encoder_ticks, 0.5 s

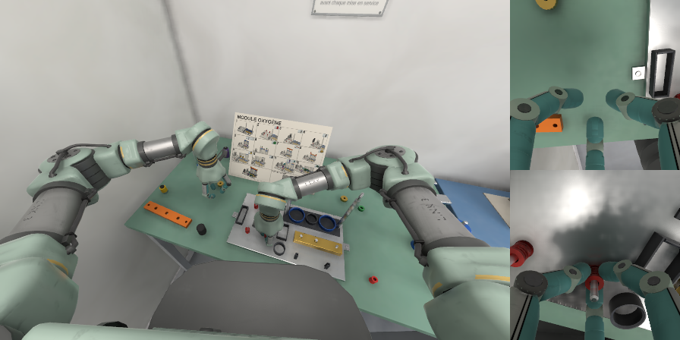R joints 81 16 -110 114 -133 87 9, 370 -24 889, 0 0 -100, -37 -93 0, 12, tips 0 -13 146, 12 6 146, -13 7 146. L joints 78 37 -84 104 -137 111 -52, 489 173 980, 0 0 -100, 15 -99 0, 26, tips 0 21 146, 19 -11 146, -18 -10 146. Torso joints 457. Base. Camera 108 6 1494, 70 4 -72, 5 -100 0
2972,2226,794,3343,534,3040,2147,12,0,-13,146,12,6,146,-13,7,146,2930,2470,1096,3228,494,3314,1462,26,0,21,146,19,-11,146,-18,-10,146,457,0,0,2048

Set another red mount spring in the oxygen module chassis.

2972,2226,793,3343,534,3040,2147,24,0,-19,146,17,10,146,-18,10,147,2930,2470,1096,3228,494,3314,1462,26,0,20,146,19,-11,146,-17,-10,146,456,0,0,2048
